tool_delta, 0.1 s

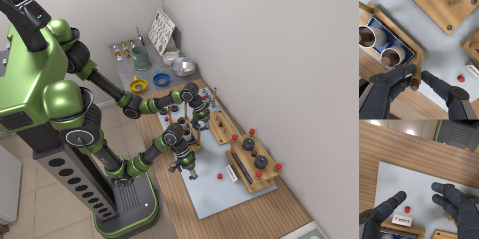R -2 894 445, 0 100 0, -66 0 75, 43, tips 0 -31 145, 12 30 147, -12 30 147. L 75 884 696, -3 100 3, 82 4 -57, 6, tips 0 11 145, 12 -13 146, -12 -12 146. Base. Camera 1085, -3 76 65, 100 4 0

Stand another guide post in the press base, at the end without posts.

R500500500t500500500i500500500m500500500 L497502507500499501494t500495498i500505499m500505499 B500500500
